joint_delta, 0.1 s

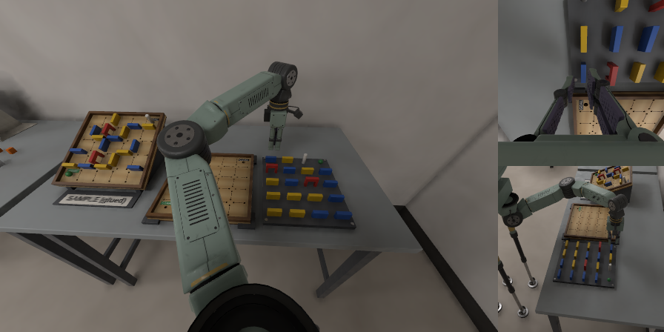R joints -33 104 81 75 78 102 46, 812 -63 106, 0 0 -100, -100 0 0, 22. Torso joints 578. Base. Camera 240 5 495, 74 4 -67, 6 -100 0

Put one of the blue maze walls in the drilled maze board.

R483483509531509482489500 B500500500
